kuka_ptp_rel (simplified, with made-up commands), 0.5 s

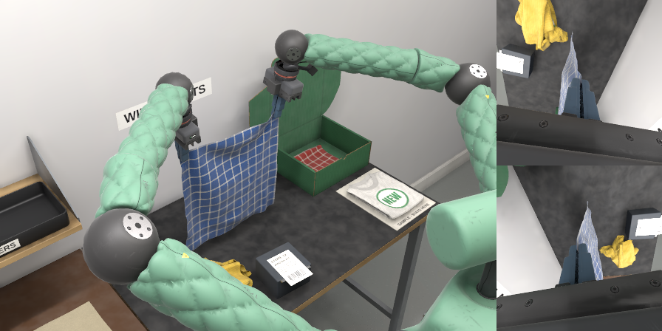R joints 116 38 -93 92 108 -92 -35, 820 -146 409, 15 11 -98, -99 0 -15, 2. L joints 136 36 -122 93 124 -78 -43, 814 177 408, 14 -10 -99, 99 3 14, 2. Torso joints 552. Base. Camera -197 761 1223, 63 -50 -59, -63 -78 -2

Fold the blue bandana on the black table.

R: PTP_REL {A1 -1.52, A2 0.96, A3 -1.05, A4 2.03, A5 -1.32, A6 2.18, A7 0.53}
R: GRIP(2.2)
L: PTP_REL {A1 -1.44, A2 0.44, A3 -0.81, A4 1.78, A5 -1.52, A6 2.42, A7 0.87}
L: GRIP(0.0)
